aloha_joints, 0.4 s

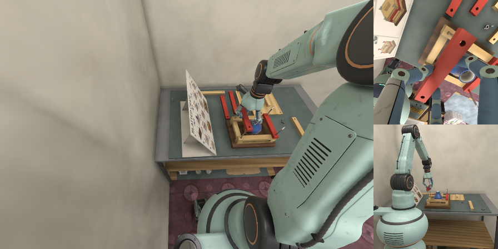R joints 13 17 116 0 42 78, 416 -100 204, 0 -2 -100, 0 -100 2, 56, tips 0 -13 146, 40 25 147, -41 25 147. Torso joints 319. Base. Camera 38 206 737, 54 -3 -84, -5 -100 0
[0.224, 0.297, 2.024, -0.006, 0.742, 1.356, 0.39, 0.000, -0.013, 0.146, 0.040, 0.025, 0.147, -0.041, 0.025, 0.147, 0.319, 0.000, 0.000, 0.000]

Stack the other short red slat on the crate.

[0.224, 0.311, 2.031, -0.006, 0.720, 1.356, 0.29, 0.000, -0.007, 0.143, 0.041, 0.021, 0.147, -0.042, 0.021, 0.147, 0.319, 0.000, 0.000, 0.000]
